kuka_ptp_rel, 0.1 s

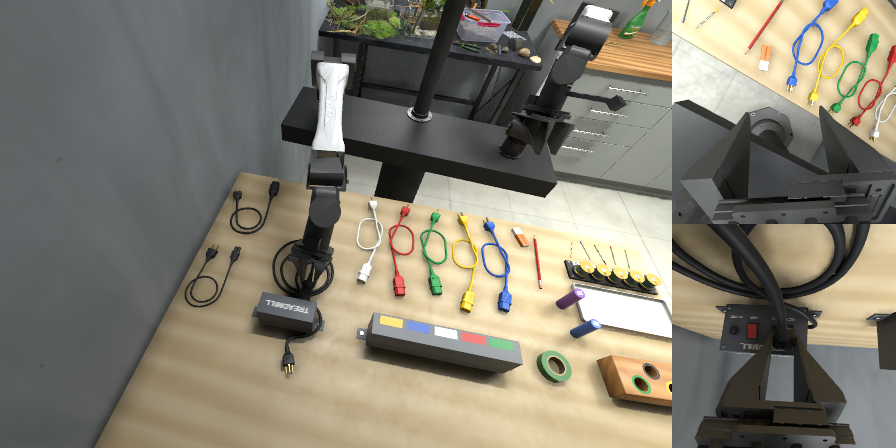R joints 13 52 70 11 101 11, 664 -189 62, 74 -3 -68, 5 100 1, 24. L joints 21 -48 131 72 99 -119, 248 296 237, 43 0 -90, 60 -74 29, 75. Camera 975 -100 707, -60 -9 -80, -24 97 7

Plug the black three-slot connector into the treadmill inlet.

R: PTP_REL {A1 -0.01, A2 0.30, A3 -0.32, A4 0.28, A5 0.00, A6 -0.04}
R: GRIP(13.8)
